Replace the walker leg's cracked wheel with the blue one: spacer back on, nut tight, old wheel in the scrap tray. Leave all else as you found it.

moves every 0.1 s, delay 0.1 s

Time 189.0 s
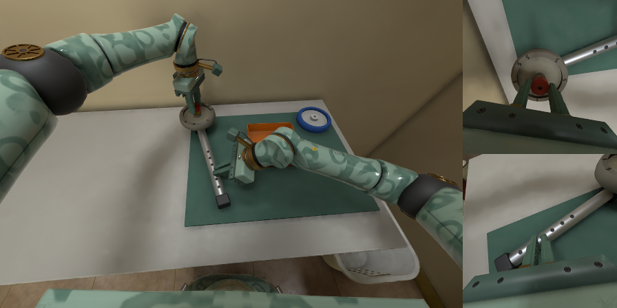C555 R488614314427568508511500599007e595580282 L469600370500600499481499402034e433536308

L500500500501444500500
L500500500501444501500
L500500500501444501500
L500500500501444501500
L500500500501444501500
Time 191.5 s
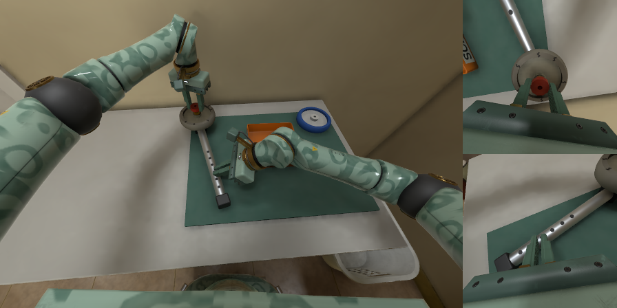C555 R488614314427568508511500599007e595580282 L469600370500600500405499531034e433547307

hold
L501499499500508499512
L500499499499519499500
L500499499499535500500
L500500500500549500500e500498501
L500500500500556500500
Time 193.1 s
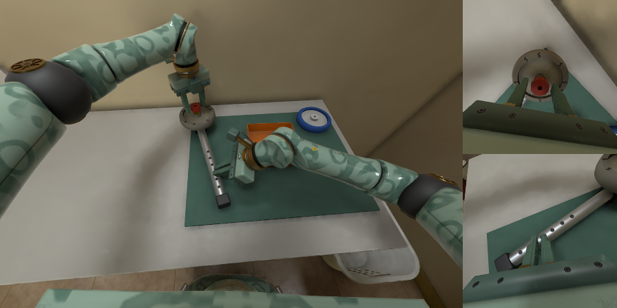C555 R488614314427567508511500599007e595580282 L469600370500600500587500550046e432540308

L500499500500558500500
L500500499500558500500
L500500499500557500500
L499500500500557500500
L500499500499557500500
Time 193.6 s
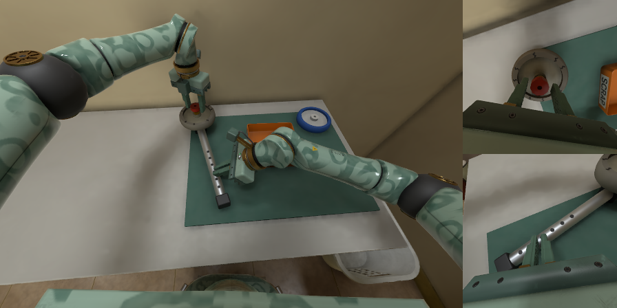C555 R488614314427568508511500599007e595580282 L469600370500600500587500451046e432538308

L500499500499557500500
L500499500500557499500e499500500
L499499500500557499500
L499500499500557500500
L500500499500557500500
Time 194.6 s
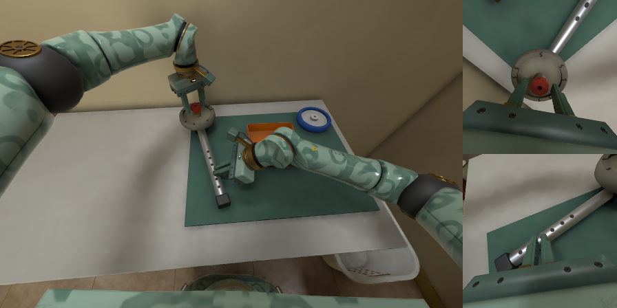C555 R488614314427568508511500599007e595580282 L469600370500600500416500445046e432535308

L500500500500492500500
L500499499500462500500
L500499499500446500500
L500499499500443500500
L500499499500444500500
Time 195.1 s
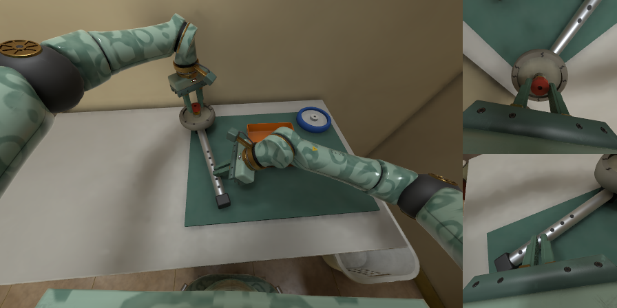C555 R488614314427567508511500599007e595580282 L469600370500600500432500427034e433535308

L500499499500444500500
L500499499500444500500
L500499499500444500500e498507500
L500499500500444500500
L500499500500444500500
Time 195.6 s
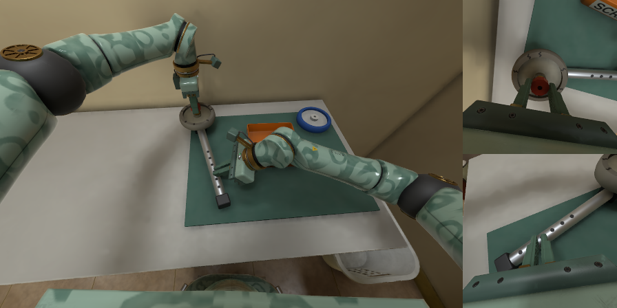C555 R488614314427567508511500599007e595580282 L469600370500600500526500403034e432537308

L500499500500444501500
L500499500500444501500
L500499500500444501500
L500499500501444501500
L500499500501444500500
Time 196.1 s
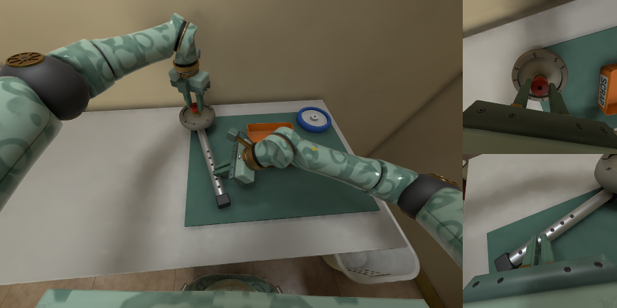C555 R488614314427568508511500599007e595580282 L469600370500600500595500470034e432539308

L500499500500444500500
L500499500500444501500
L500499500500444501500
L500499500500444500500
L499499499500444500500
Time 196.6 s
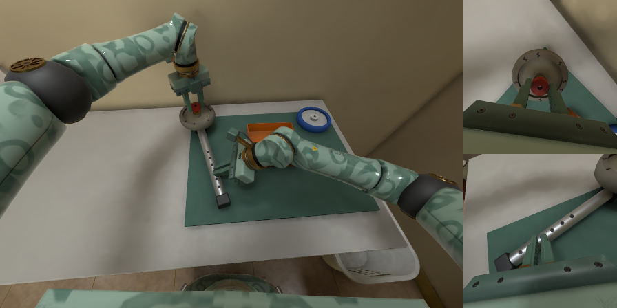C555 R488614314427567508511500599007e595580282 L469600370500600500576500565034e432541308

L500499500500444501500
L500498500500444501500e502507499
L500498500500444501500
L500498499500444500500
L500497499500444500500
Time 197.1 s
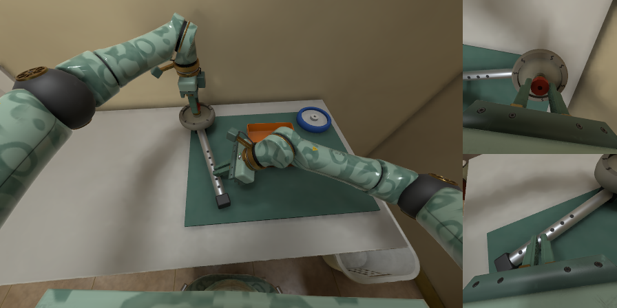C555 R488614314427567508511500599007e595580282 L469600370500600500486500599034e432544307

L500497499500444500500
L500496500500444500500
L500496500499448499500
L500497500499467499500
L500497499500487500500
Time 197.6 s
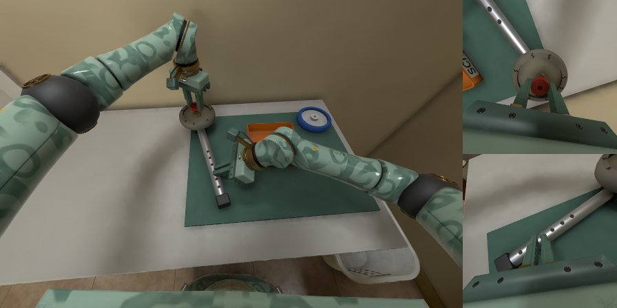C555 R488614314427567508511500599007e595580282 L469599370500600500410500543034e432546307

L500497499500497500500
hold
hold
L500498500500509500512
L500498500500520499500
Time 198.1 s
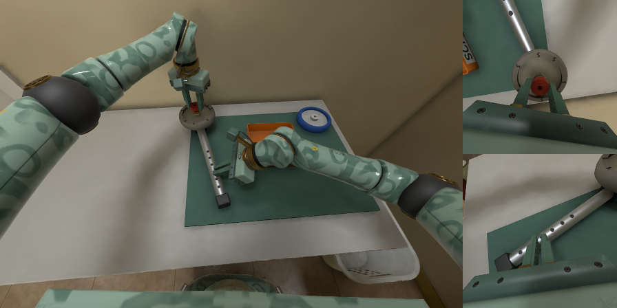C555 R488614314427567508511500599007e595580282 L468599370500600500405500531034e432546307

L500498499499535499500
L500500499499548500500
L500500500500556500500
L500500500500557500500
L499500499500557500500
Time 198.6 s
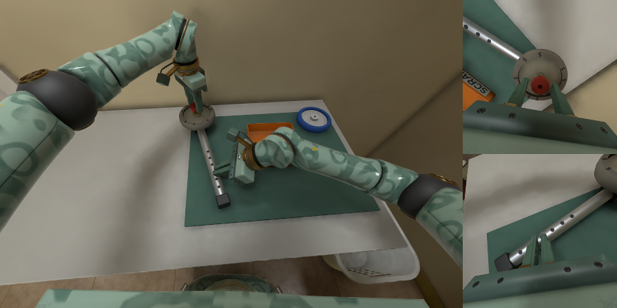C555 R488614314427568508511500599007e595580282 L469599370500600500445500584046e432544307

L500500499500557500500
L500500500500557500500
L500500500500557500500
L500500499500557500500
L500500500500557500500
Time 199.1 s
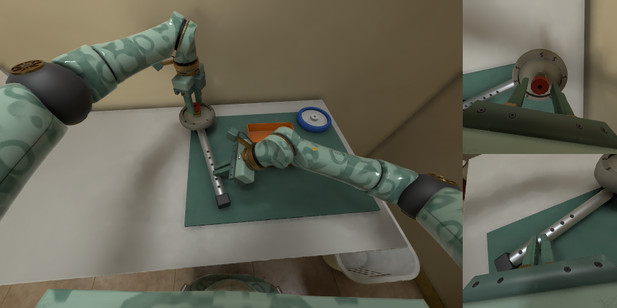C555 R488614314427568508511500599007e595580282 L469599370500600500543500590046e432541308

L500499500500557500500
L500499500500558500500
L499500499499557500500e500499500
L500500499499557500500
L500500500500557499500
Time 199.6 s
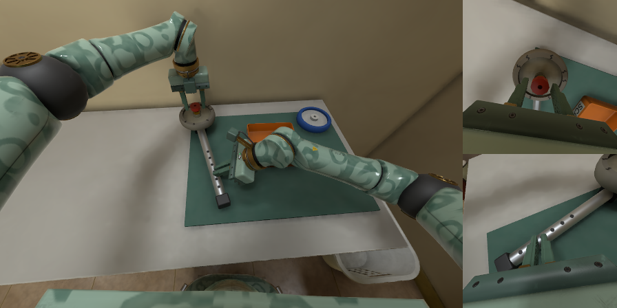C555 R488614314427568508511500599007e595580282 L469599370500600500600500509046e432539308

L500499500500557499500
L500500500500557500500
L500500500500558500500
L500500500500557500500
L499499499500557500500
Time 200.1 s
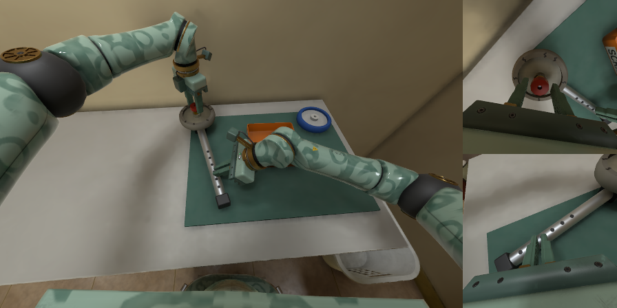C555 R488614314427568508511500599007e595580282 L469599370500600500559500419046e432537308

L500500499499557500500
L500500500499557500500
L500500500499557499500
L499499500500557499500
L499500500500557500500
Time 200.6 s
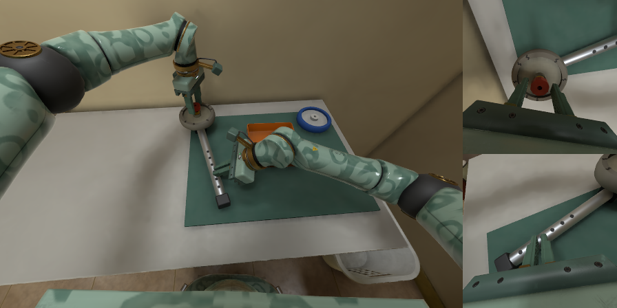C555 R488614314427568508511500599007e595580282 L469600370500600500461500408046e433535308

L500500499500555500500
L500500499500543500500
L500499499500524500476
L500499500500491500500
L500500500500462500500
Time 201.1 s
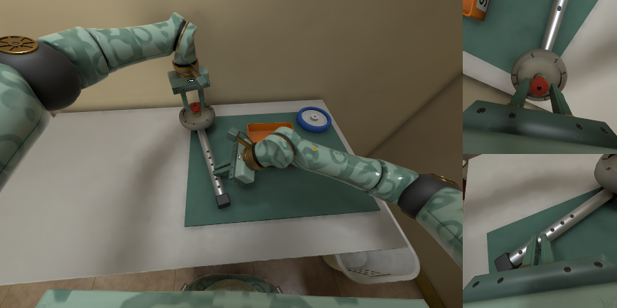C555 R488614314427568508511500599007e595580282 L469600370500600500407500464034e432534308

L500499500500447500500
L500499500500444500500
L500499500501444500500e498506499
L500499500501444500500
L500499500501444500500
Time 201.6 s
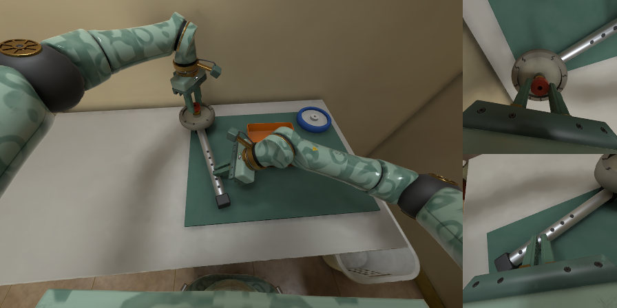C555 R488614314427568508511500599007e595580282 L469600370500600500465500406034e433535308

L500499500501444500500
L500499500501444500500
L500499499501444501500
L500499499501444501500
L500499499501444501500
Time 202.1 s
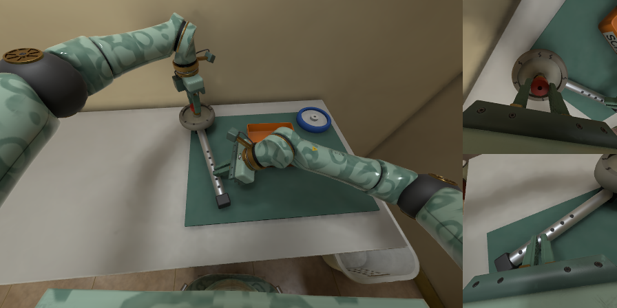C555 R488614314427568508511500599007e595580282 L469600370501600499560499420034e432538308

L500499499501444501500
L500499499500444501500
L500499499500444501500
L500499499500444501500
L500499499500444501500
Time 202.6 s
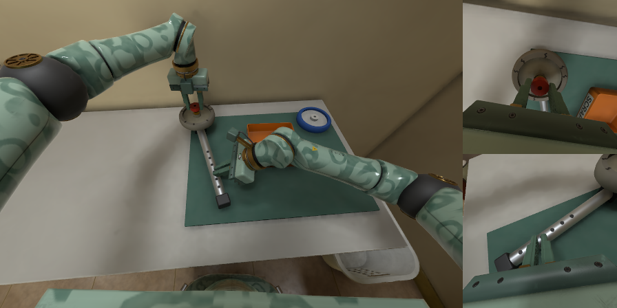C555 R488614314427567508511500599007e595580282 L468600370501600500600499509034e432539308

L500499499500444501500e502507501
L501499499500444501500
L501499499500443500500
L501499499500444500500
L500499499500444500500
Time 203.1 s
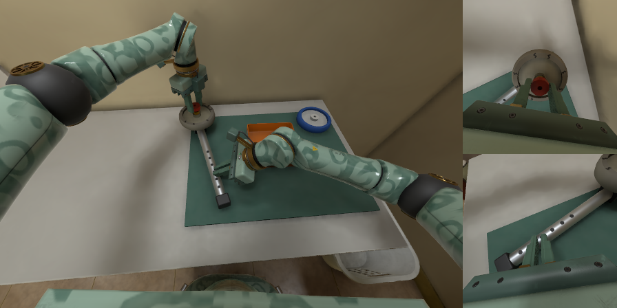C555 R488614314427568508511500599007e595580282 L468600370500600501545500589034e431542307

L501498499499444500500
L501498499499444499500
L501497500500444499500
L500497499499443499500
L500496499499444500500
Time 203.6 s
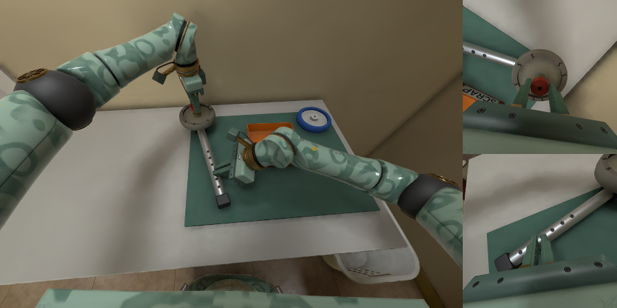C555 R488614314427568508511500599007e595580282 L469600370500600501449499586034e432544307

L500496499499448500500
R500503499 L500497500500466500500
L499498500
hold
hold
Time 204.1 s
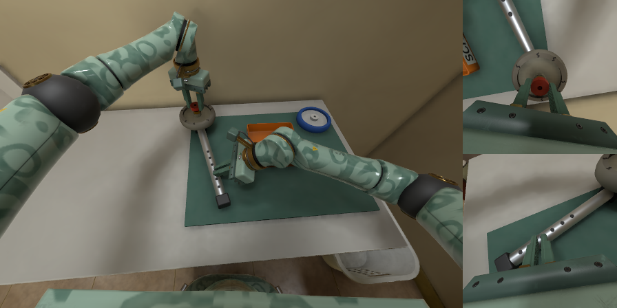C555 R488614314427567508511500599007e595580282 L469599370500600500405500533034e433546307

L500497500500500500500
L500497500500504500512
L500497500500512499500
L499498500500527499500
L499501499500543500500
L500501499500553500500
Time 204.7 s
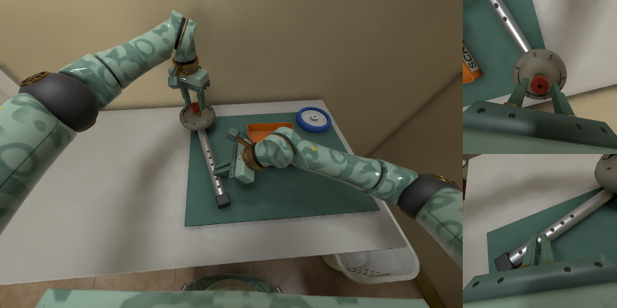C555 R488614314427568508511500599007e595580282 L468599370500600500413500549046e432545307

L500500499500556500500
L500499500500557500500
L500500500499557500500e502498500
L500500500500557500500
L500500500500557500500
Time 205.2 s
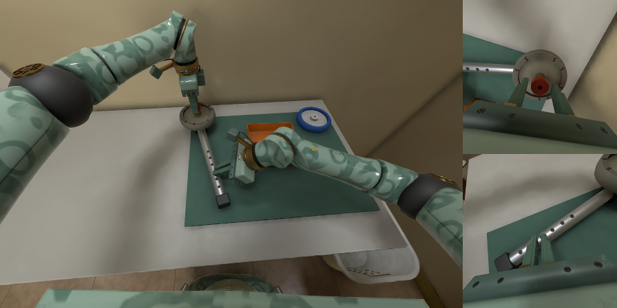C555 R488614314427568508511500599007e595580282 L468599370500600500494500600046e432542308

L500499500500558500500
L500500499500558500500
L499501499500557500500
L499500500500557500500
L500499500500557500500
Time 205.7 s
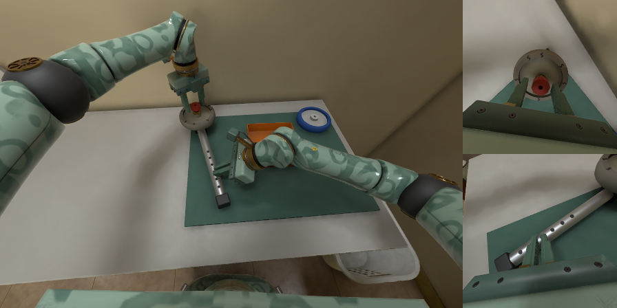C555 R488614314427568508511500599007e595580282 L468599370500600500583500556046e431540308

L501500500500557500500
L500500500500557500500
L500500500500557500500
L499500499499557500500
L500500499499557499500
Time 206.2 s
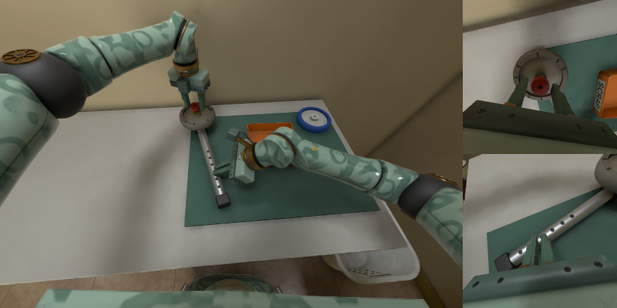C555 R488614314427568508511500599007e595580282 L468599370500600501591501458046e432537308

L500499500499557499500
L500499500500557500500
L500500500500558500500
L499500500500557500500
L499500500500557499500
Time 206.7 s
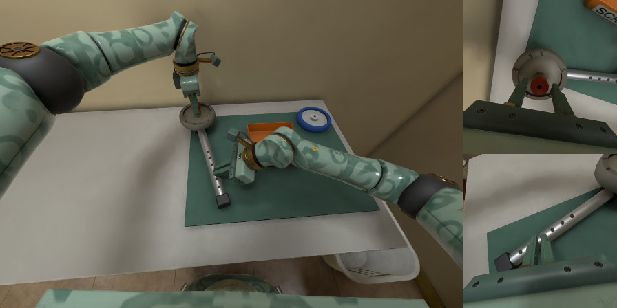C555 R488614314427568508511500599007e595580282 L469599370500600500511500401046e432535308

L500500500500557499500
L500500500500557500500
L500500500500557500500
L500500499499549500500
L500500499499536500500
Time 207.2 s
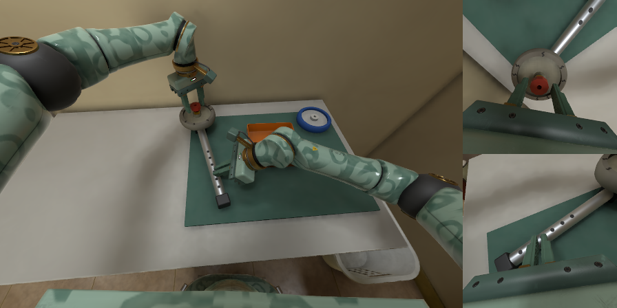C555 R488614314427568508511500599007e595580282 L468599370500600500421500439046e432534308

L500499500500509500475
L500499500500475500500
L500499500500452500500e499506500
L499500500500444501500
L499500500501443501500
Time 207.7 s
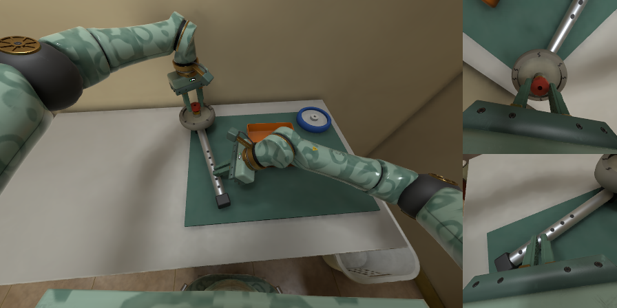C555 R488614314427567508511500599007e595580282 L469599370500600500424500435034e433534308

L499500500501444500500
L499499500501444500500
L499500500501444500500
L500500500501444500500
L500500500501444501500
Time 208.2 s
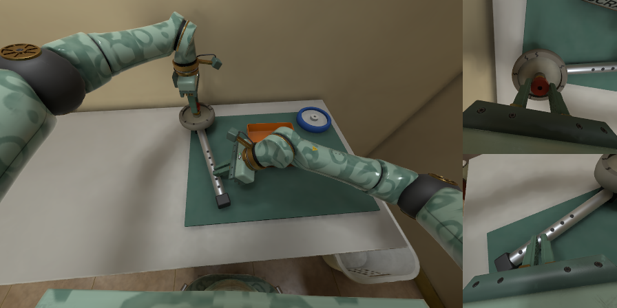C555 R488614314427567508511500599007e595580282 L468599370500600500514500401034e432536308

L500499500501444501500
L500499500501444501500
L500499500501444501500
L500499499501444501500
L500499499501443501500
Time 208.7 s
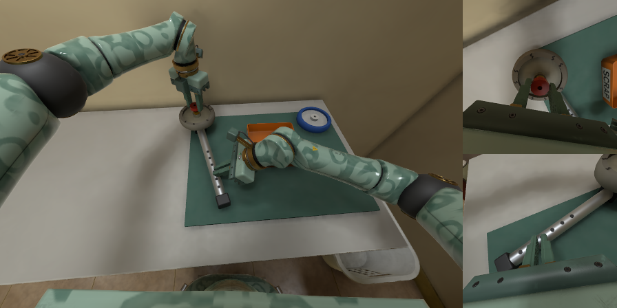C555 R488614314427567508511500599007e595580282 L469599370501600500591499459034e432538308

L500499499500443501500
L500499499500444501500
L500499499500444501500e502507500
L500499499500444501500
L500499499500444501500
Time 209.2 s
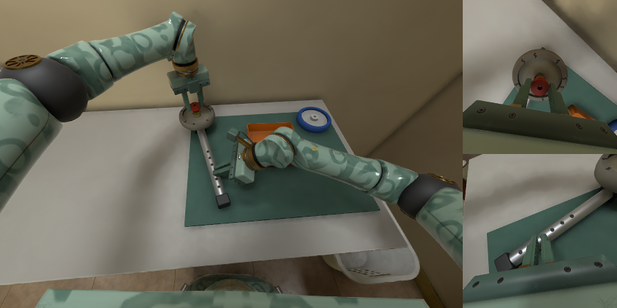C555 R488614314427567508511500599007e595580282 L468599370501600500583499556034e431540308

L500499499500444501500
L500499499500444500500
L500498500500444500500
L501498500499444500500
L501497500499444500500
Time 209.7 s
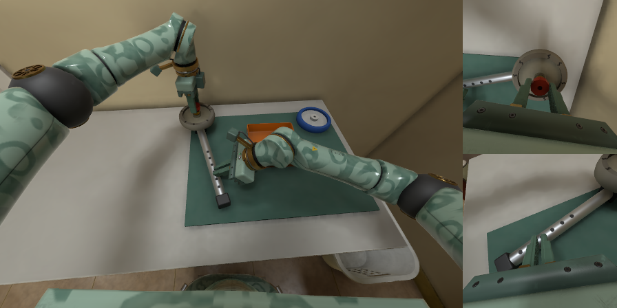C555 R488614314427567508511500599007e595580282 L468600370500600501497499600034e431543307

L500497500500443500500
L499497499500443499500
L499496499500444500500
L500496500499456500500
L501497500499477500500
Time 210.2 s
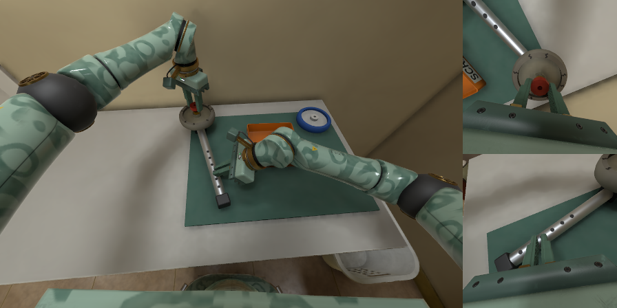C555 R488614314427567508511500599007e595580282 L468599370500600501414499550034e432545307

hold
hold
L500497500500509499512
L500497500500519499500
L499499499500535500500
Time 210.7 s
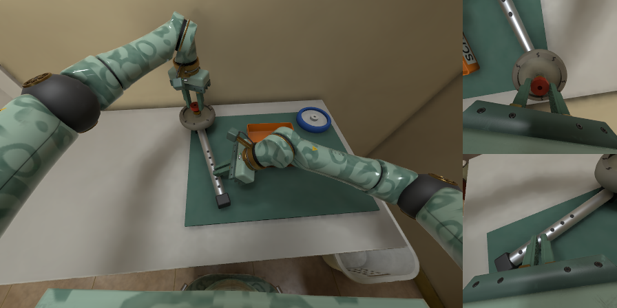C555 R488614314427567508511500599007e595580282 L469599370500600500407500536047e433545307

L499501499499549500500
L500500499499556500500
L500500499500557500500
L500500500500557500500
L499500500500557500500e499499501
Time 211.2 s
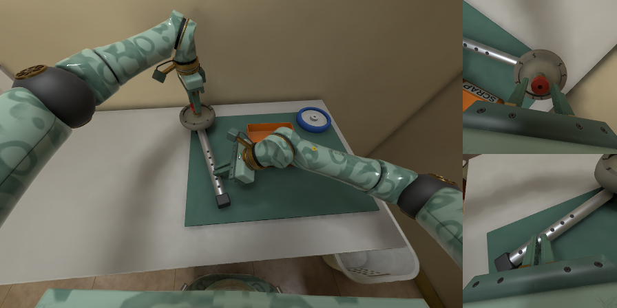C555 R488614314427567508511500599007e595580282 L468599370500600500464500593046e432543308

L500500500500557500500
L500501499500557500500
L500499500500557500500
L500500500500557500500
L500500500500557500500
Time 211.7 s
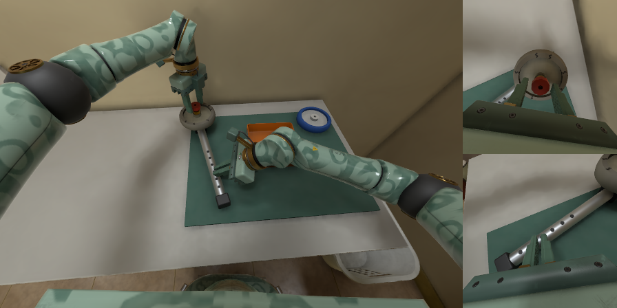C555 R488614314427567508511500599007e595580282 L468599370500600500561500579046e432541308

L500500499500558500500
L499499500499557500500
L500500500499557500500
L500500500500557499500
L500500499500558499500
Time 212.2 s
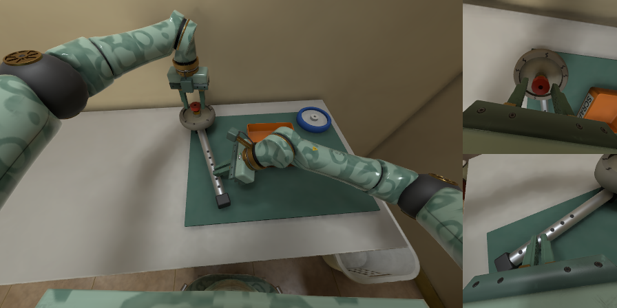C555 R488614314427567508511500599007e595580282 L468599370499600500599501489046e432538308

L499499500500557500500
L500500500500557500500
L500500500499557500500
L500500500499557500500
L500499500500557499500
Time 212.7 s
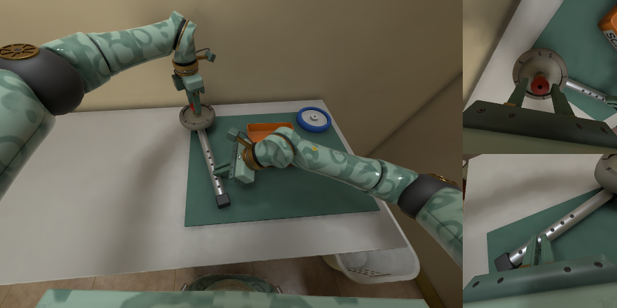C555 R488614314427567508511500599007e595580282 L468599370500600500541500409046e432536308

L500500499500557499500
L499500499500557500500
L500500500500557500500
L500499500499557500500
L500500500499555500500
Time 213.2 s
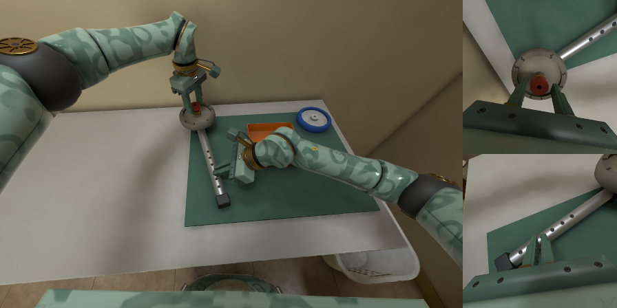C555 R488614314427567508511500599007e595580282 L468599370500600500443500418046e432534308

L500500500500543500500
L500500500500524500475
L500499499500492500500
L500499499500462500500
L500499499500447500500e497506499
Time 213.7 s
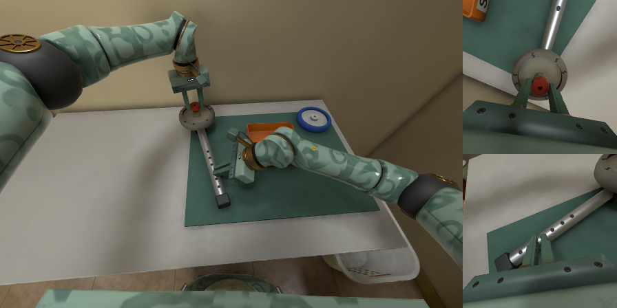C555 R488614314427567508511500599007e595580282 L468599370500600500409500458034e433533308

L500499499501443500500
L500499499501442500500
L500499500501443500500
L500499500501443500500
L500500500500443500500
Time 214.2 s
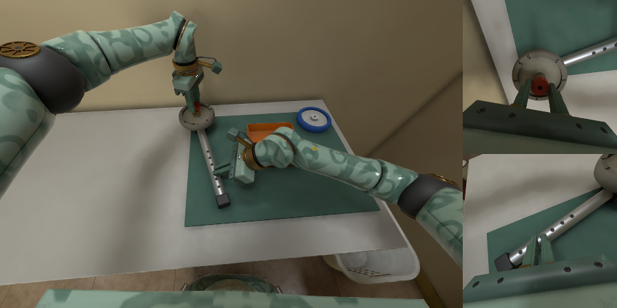C555 R488614314427567508511500599007e595580282 L468599370500600500484500401034e432536308

L500500499500444500500
L500500499500444500500
L500499500500444501500
L500499500500444501500
L500499500501444501500
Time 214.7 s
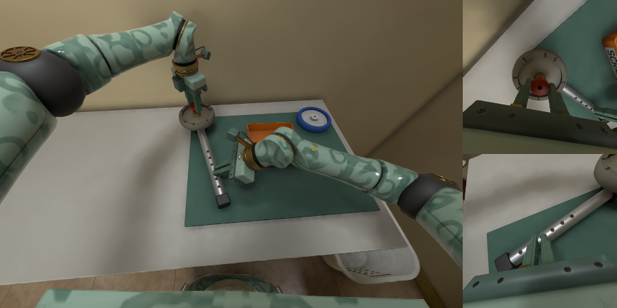C555 R488614314427567508511500599007e595580282 L468599370500600500575500434034e432537308

L500500500501444500500
L500500500500444500500
L500500500500444500500
L500499500501444500500
L500499499501444500500
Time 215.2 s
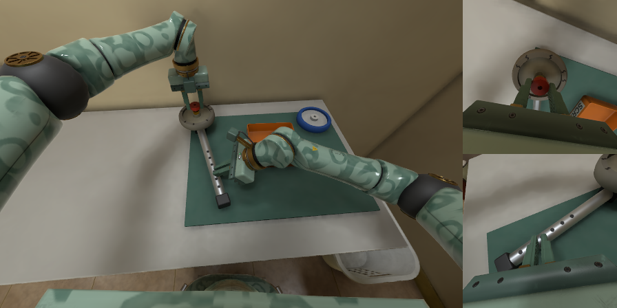C555 R488614314427567508511500599007e595580282 L468599370500600500596500529034e432539308

L500499499500444500500e500508500
L500500500499444500500
L500500500500444501500
L500499500500444501500
L500498499500444500500
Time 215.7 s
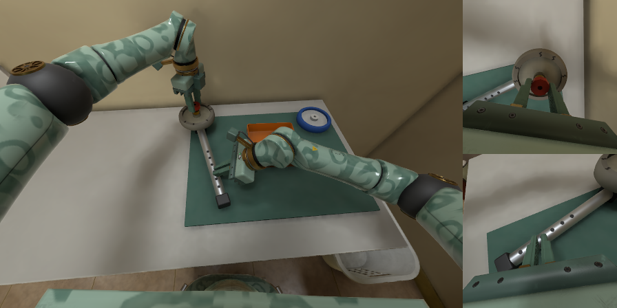C555 R488614314427567508511500599007e595580282 L468599370500600500527500596034e432542308

L500498499500444500500
L500498500500444500500
L500498500500444500500
L500498500500444500500
L500499499500448500500
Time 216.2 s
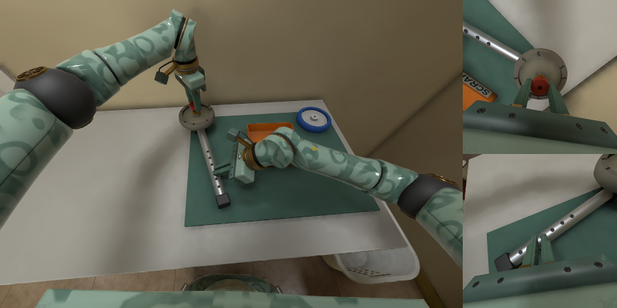C555 R488614314427567508511500599007e595580282 L468598370500600500433500574034e432544307

L500499500500467500500
L500499500500487500500
hold
L500500499
hold
